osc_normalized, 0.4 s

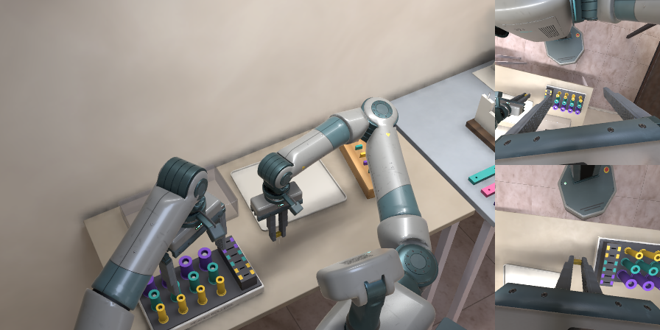R 443 -215 164, -1 -1 -100, 40 91 -1, 19. L 369 133 488, 0 0 -100, 0 100 0, 128. Base. Camera -198 573 1550, 46 -49 -74, -76 -65 -4

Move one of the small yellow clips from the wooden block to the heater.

[0.057, 0.406, 0.000, 0.003, -0.008, 0.044, 1.00, 0.001, 0.003, -0.001, 0.000, 0.000, 0.000, -1.00, 0.000, 0.000, 0.000]
